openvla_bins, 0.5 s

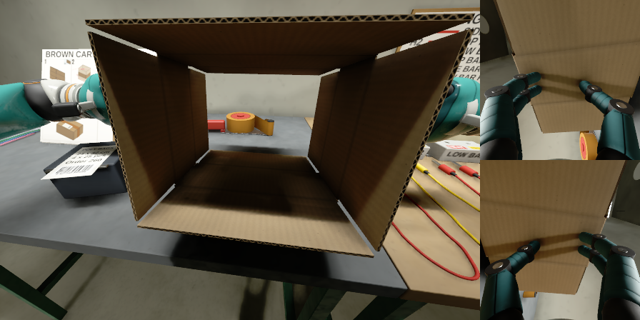R 177 -76 255, -99 -7 11, 0 -85 -53, 60, tips 0 -40 145, 12 37 146, -12 36 146. L -120 -97 289, 99 5 -10, 1 86 51, 59, tips 0 39 145, 12 -37 146, -12 -37 146. Base. Head 7 32. Camera 250, 0 -85 -53

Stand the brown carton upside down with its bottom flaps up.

136 99 125 56 123 136 125 128 128 128 128 129 129 128 129 128 136 100 124 56 121 136 128 128 128 128 128 127 128 128 127 128 128 128 128 128 128
